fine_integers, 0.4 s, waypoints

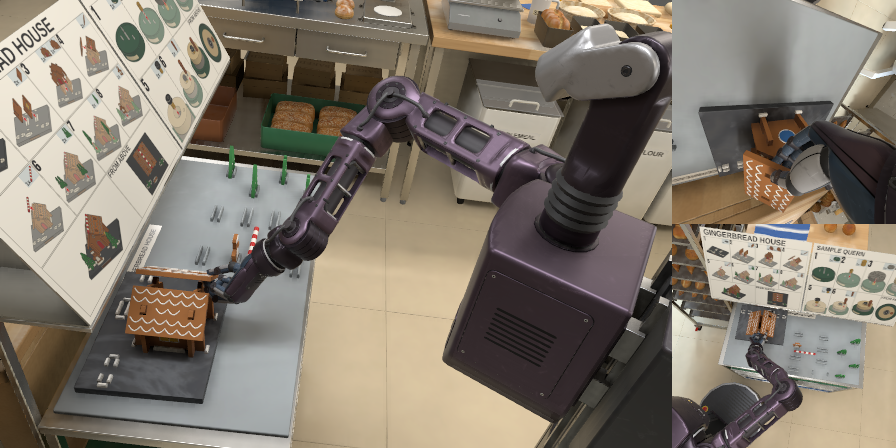R 543 30 131, 95 12 -27, -29 58 -76, 3, tips 12 32 104, 20 47 105, 5 47 105, -9 36 47, -18 35 43. Base. Camera 46 547 855, 36 -69 -63, -84 -54 11
54312,3035,13127,-9316,16366,-5376,280,1237,3163,10418,1982,4675,10516,517,4731,10485,-872,3575,4734,-1825,3476,4306,0,0,0

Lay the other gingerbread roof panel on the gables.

54169,3258,12778,-9364,16292,-5327,0,1477,5044,9604,1824,3779,10180,446,3829,10017,-901,3519,4699,-1792,3474,4300,9,45,-9
